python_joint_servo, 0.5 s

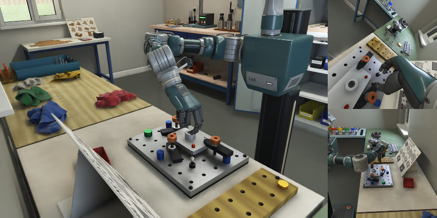R joints 98 32 -93 94 117 -63 -37, 506 33 114, 0 -4 -100, -7 100 -4, 35, tips 15 22 125, 24 71 126, 6 71 126, -10 40 66, -21 39 59. Torso joints 591. Base. Camera 965 540 484, -54 -74 -41, -80 60 -4
arm.servo_j([1.709, 0.567, -1.617, 1.641, 2.039, -1.093, -0.653])
arm.gripper.move(0.035)
arm.move_thumb(0.015, 0.022, 0.125)
arm.move_index(0.024, 0.071, 0.126)
arm.move_middle(0.006, 0.071, 0.126)
arm.move_ring(-0.010, 0.040, 0.066)
arm.move_little(-0.021, 0.039, 0.059)
torso.move(0.591)
base.move(0.000, 0.000, 0.000)

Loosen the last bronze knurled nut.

arm.servo_j([1.968, 0.577, -1.898, 2.001, 1.452, -0.808, 0.634])
arm.gripper.move(0.034)
arm.move_index(0.024, 0.072, 0.126)
arm.move_middle(0.006, 0.072, 0.126)
torso.move(0.596)
